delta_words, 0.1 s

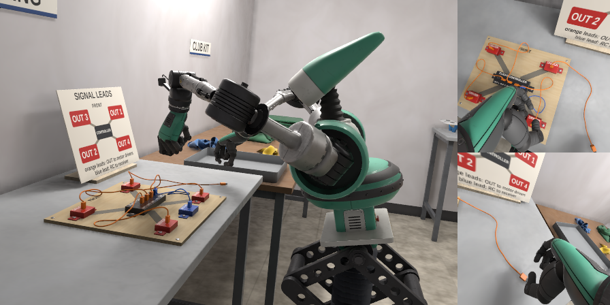R 6 350 1591, -11 99 -4, -57 -3 82, 11, tips 17 29 106, 17 65 108, 6 43 74, -10 40 66, -21 39 59. L -125 263 1378, 40 75 53, 65 -64 42, 12, tips 18 -28 107, 17 -66 108, 6 -44 74, -10 -40 66, -22 -39 59. Base. Camera 419, 1 19 98, 100 -8 0

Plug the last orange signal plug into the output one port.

R right 8 down 20 away 4 tipaway 1 cw 6 tipright 3 open 1t500499500i500501500m500500500r500500500l500500500 L right 14 near 2 tipaway 1 ccw 5 tipright 5 open 1t500500500i500500500m500500499r500500500l500500500 B500500500
